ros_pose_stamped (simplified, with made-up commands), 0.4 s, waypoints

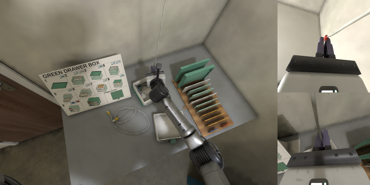R 633 59 201, 90 35 -26, 40 -91 14, 3. L 610 78 1129, 74 -44 51, 63 72 -30, 5. Base. Head 17 66. Camera 217 18 802, 39 12 -91, 29 -96 0
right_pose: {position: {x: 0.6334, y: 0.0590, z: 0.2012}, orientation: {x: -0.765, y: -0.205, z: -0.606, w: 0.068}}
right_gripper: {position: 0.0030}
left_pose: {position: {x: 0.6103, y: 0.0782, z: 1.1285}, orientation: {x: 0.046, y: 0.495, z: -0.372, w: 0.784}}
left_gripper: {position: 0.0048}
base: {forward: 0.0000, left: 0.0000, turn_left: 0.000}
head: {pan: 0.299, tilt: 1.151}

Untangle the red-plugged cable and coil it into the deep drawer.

right_pose: {position: {x: 0.6137, y: 0.0970, z: 0.1498}, orientation: {x: -0.742, y: -0.229, z: -0.629, w: 0.030}}
right_gripper: {position: 0.0011}
left_pose: {position: {x: 0.5971, y: 0.1114, z: 1.0836}, orientation: {x: 0.060, y: 0.633, z: -0.331, w: 0.697}}
left_gripper: {position: 0.0000}
base: {forward: 0.0000, left: -0.0001, turn_left: 0.000}
